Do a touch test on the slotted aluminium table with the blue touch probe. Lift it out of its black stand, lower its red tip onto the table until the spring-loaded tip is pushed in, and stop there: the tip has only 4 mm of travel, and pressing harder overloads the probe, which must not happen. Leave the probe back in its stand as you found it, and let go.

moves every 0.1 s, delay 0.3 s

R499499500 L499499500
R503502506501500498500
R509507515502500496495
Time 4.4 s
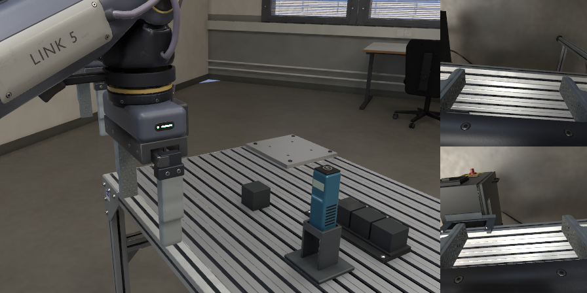C520 R481561358500600500449500586110e435530302 L449556428500600500449500586110e378530423

R516514526504500493500
R523519536506500490496
R526521541507500489500
R527522543507500488496
R528522543507500488500
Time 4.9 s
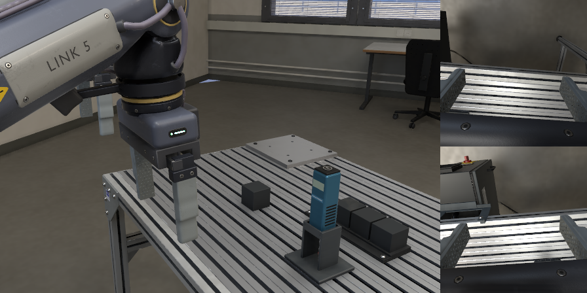C520 R485564364505600503449500586105e437530304 L449556428500600500449500586110e379531423

R529521543507500488497
R530521542507500488500
R530521541508500488496
R531522542508500487500
R531520540507500488496
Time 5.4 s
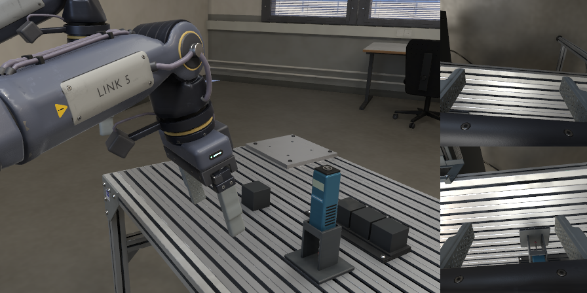C520 R502577389526595515449500586094e443532314 L449556428500600500449500586110e378531423

R532520540507500488500
R534520539508500488500
R533519535507500488500 L499500499
R530516529506500489496
R525512522505500491500
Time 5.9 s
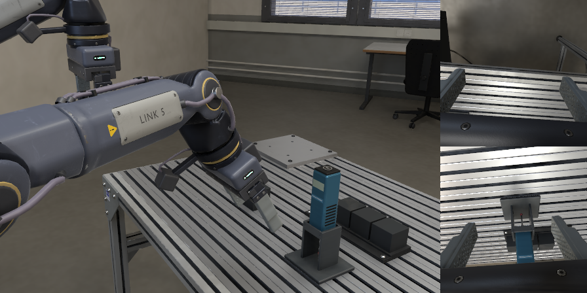C520 R518588410545585526449500586086e450536326 L449556428500600500449500586110e378530423

R520508516504500494500
R513505508503500496500
R505502503
hold
hold
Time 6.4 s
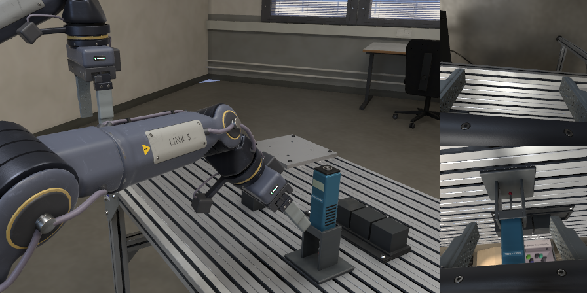C520 R532596423557575533449500586082e455542337 L449556428500600500449500586110e378530423

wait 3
R499498498
hold
hold
R499499500
hold
R502499501501500498493
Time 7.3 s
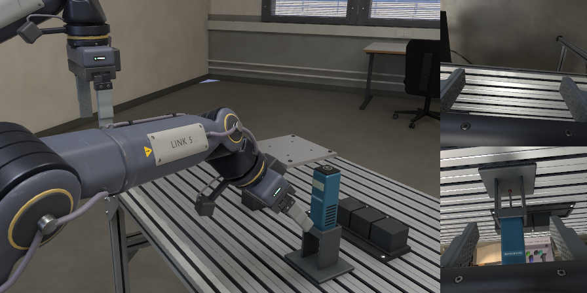C520 R532596423558574534449500586082e456543338 L449556428500600500449500586110e378530423

R513500506504500493500
R525501511507500487484
R533502516509500484500
R533501518510500484490
R530500517510500484500
R524499514508499485500
R514499510505499491500e498509518
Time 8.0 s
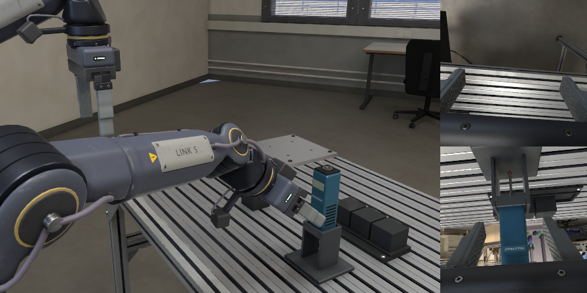C520 R540596426566564539449500586066e456545342 L449556428500600500449500586110e378530423

R508499505e504508508
R505499501e505505502
R501500500500500499497e502502501
hold
hold
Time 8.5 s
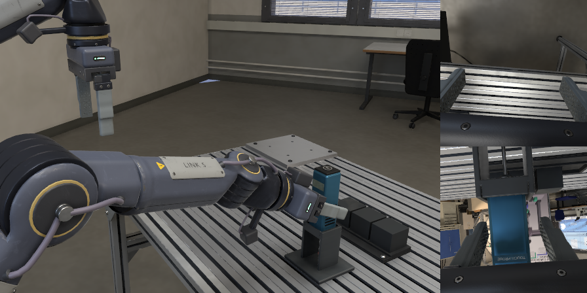C520 R552597434578543546449500586060e456550351 L449556428500600500449500586110e378531423

R499499499500500500460
R499499499500500500460
R499499499500500500460
R499499499500500500490
R499499499500500500490
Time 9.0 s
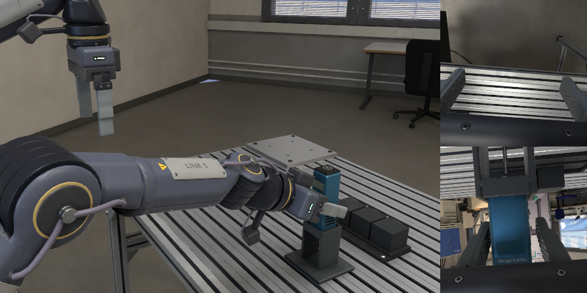C520 R553597434578542546449500586043e456550351 L449556428500600500449500586110e378530423

R499499499500500500490
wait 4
R499493499
R499485499
R499473500
R499464500
R498460501
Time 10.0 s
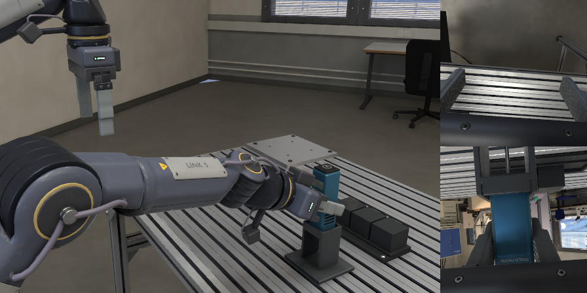C520 R553596434578542546449500586036e456550351 L449556428500600500449500586110e378530423

R496462504
R492472511
R488484519
R485496525
R484504528
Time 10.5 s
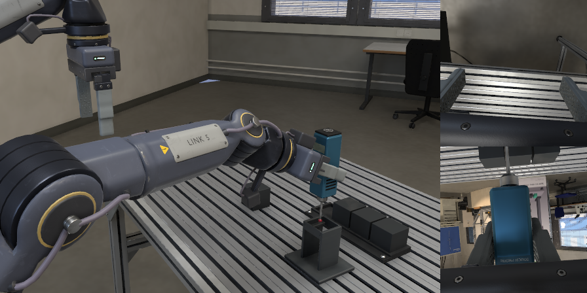C520 R552578436578543546449500586036e458548347 L449556428500600500449500586110e378530423

R485517526
R487528521
R491534512
R496534504
R499526499
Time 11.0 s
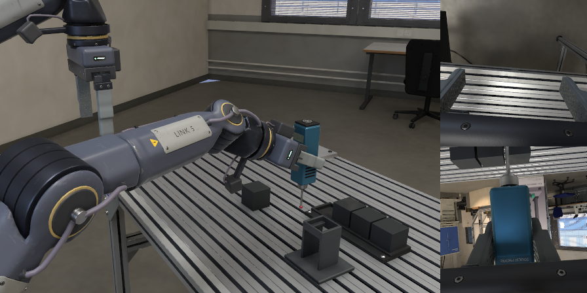C520 R545581449578543546449500586036e455552356 L449556428500600500449500586110e378530423

R499518499
R499508499
hold
hold
R499504499
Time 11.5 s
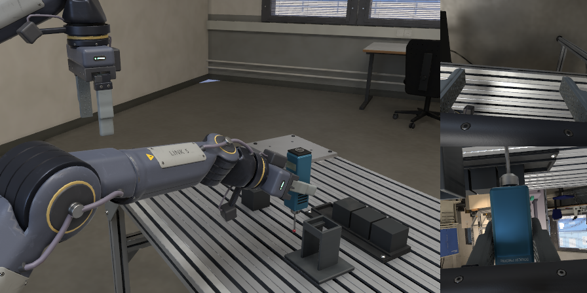C520 R544595451578542546449500586036e453554361 L449556428500600500449500586110e378530423

R499509499
R499512499
R499509499
R499507499
R499505499
R499503499
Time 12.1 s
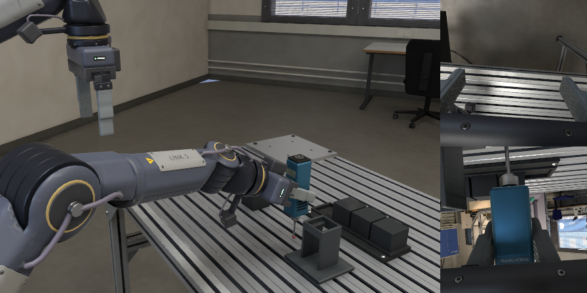C520 R544599451578542546449500586036e453555362 L449556428500600500449500586110e378530423

R499502499
R499501499
R499501499
hold
hold
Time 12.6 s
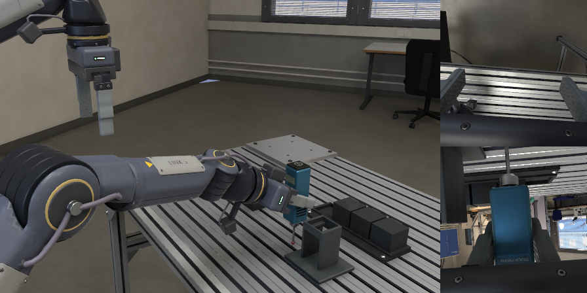C520 R544602451578542546449500586036e452556364 L449556428500600500449500586110e378530423

hold
R499488499
R499475498
R500458497
R501450496
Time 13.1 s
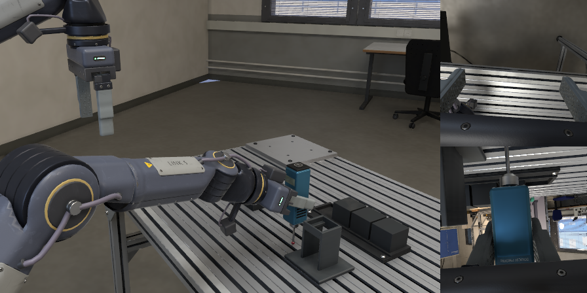C520 R544602451578542546449500586036e452556364 L449556428500600500449500586110e378530423

R506448487
R512458476
R517473467
R518491466e511492474
R514500472e509496480
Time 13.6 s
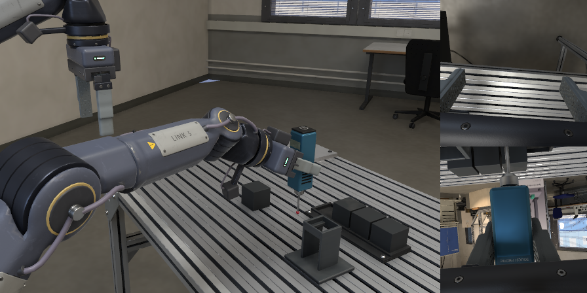C520 R545581448578542546449500586036e454552357 L449556428500600500449500586110e378530423

R510501480e506497486
R504500490
hold
hold
hold
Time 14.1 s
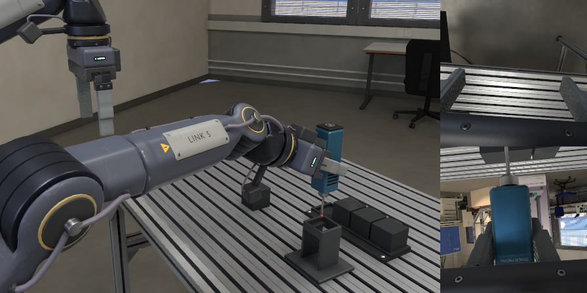C520 R553577435578542547449500586036e458548346 L449556428500600500449500586110e378531423

R499510499
R499521499
R498530499
R498530500
R499526499
R499519499
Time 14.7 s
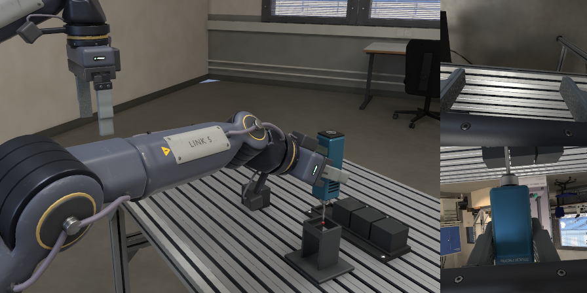C520 R553582434578542546449500586036e458548346 L449556428500600500449500586110e378530423

R499512499
R499510499
R499507499
R499505499
hold
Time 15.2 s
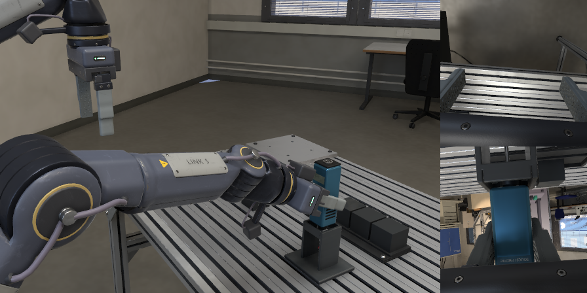C520 R553594434578542546449500586036e457549350 L449556428500600500449500586110e378530423

hold
hold
R499499499500500500522
hold
hold
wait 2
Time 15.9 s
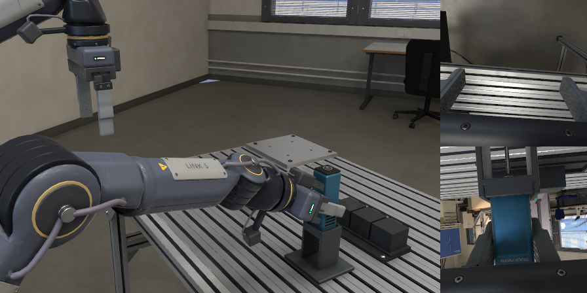C520 R553597434578542546449500586036e456550351 L449556428500600500449500586110e378530423

hold
R494497497500500500525
R485492492
R474485485500500500522
R463479478
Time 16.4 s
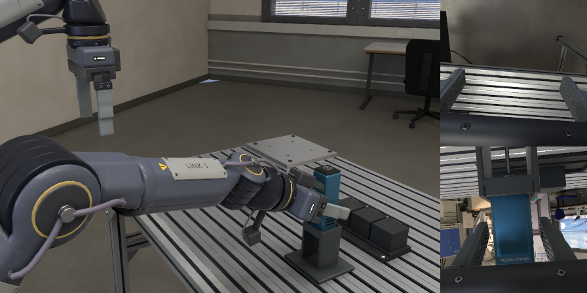C520 R553597434578542546449500586058e456550351 L449556428500600500449500586110e378530423

R457477474500500500510
R457477474e467473471
R462480477500501500506e475480470
R470484482e482486474
R479489488e488491482
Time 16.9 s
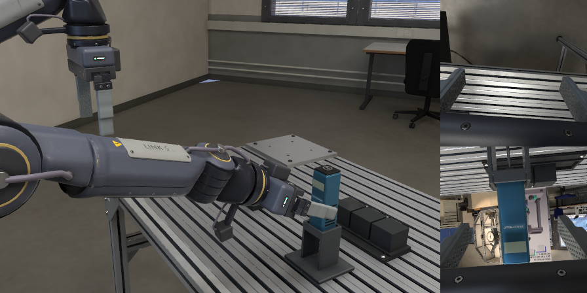C520 R539589425578542547448500586104e443538344 L449556428500600500449500586110e378530423

R491495494
hold
hold
R499499500
hold
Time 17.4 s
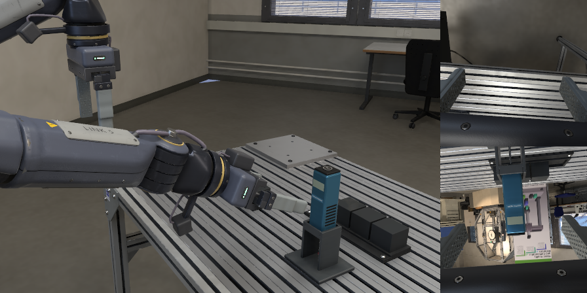C520 R526582418578542546449500586110e434531333 L449556428500600500449500586110e378531423

hold
hold
hold
hold
hold
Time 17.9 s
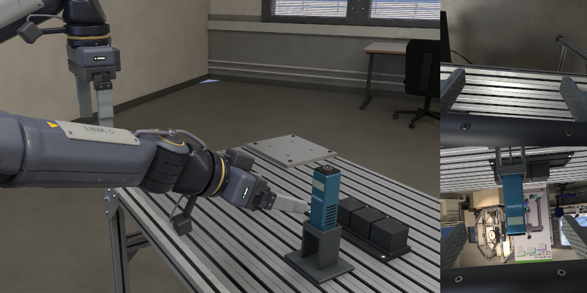C520 R526582417578542546449500586110e434531333 L449556428500600500449500586110e378531423

hold
hold
hold
